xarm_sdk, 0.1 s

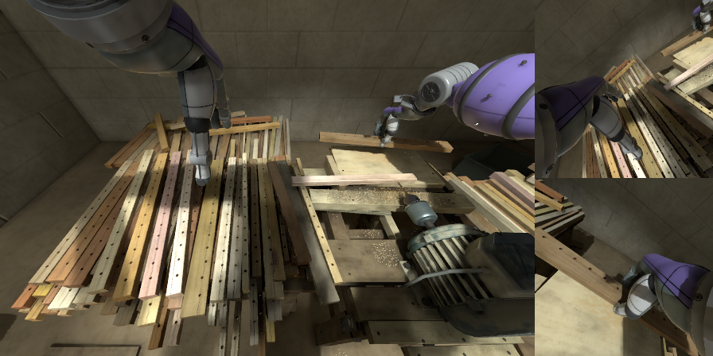R 775 -368 67, 0 0 -100, 99 -13 0, 32, tips 15 23 124, 21 70 125, 4 70 125, -12 69 122. L 471 68 256, 0 0 -100, -100 0 0, 96, tips 15 12 123, 21 -106 124, 4 -106 125, -13 -107 122. Camera 276 0 385, 71 0 -71, 0 -100 0
right.set_servo_cartesian([775.1, -368.0, 66.8, 180.0, 0.2, 82.7])
right.set_gripper_position(286)
right.move_thumb(15.4, 22.8, 124.1)
right.move_index(20.8, 70.3, 125.1)
right.move_middle(3.7, 70.0, 124.9)
right.move_ring(-12.3, 69.2, 121.7)
left.set_servo_cartesian([471.3, 68.4, 255.5, 180.0, 0.0, -90.0])
left.set_gripper_position(850)
left.move_thumb(15.1, 12.0, 123.1)
left.move_index(21.1, -105.7, 124.2)
left.move_middle(4.0, -106.2, 125.3)
left.move_ring(-12.5, -106.9, 121.6)

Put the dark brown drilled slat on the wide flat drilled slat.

right.set_servo_cartesian([740.0, -378.9, 76.0, 173.0, -1.0, 86.8])
right.set_gripper_position(154)
right.move_thumb(16.2, 56.8, 112.1)
right.move_index(20.3, 50.5, 119.1)
right.move_middle(4.2, 60.5, 121.8)
right.move_ring(-12.4, 63.5, 120.0)
left.set_servo_cartesian([471.3, 82.3, 260.5, 180.0, 0.0, -90.0])
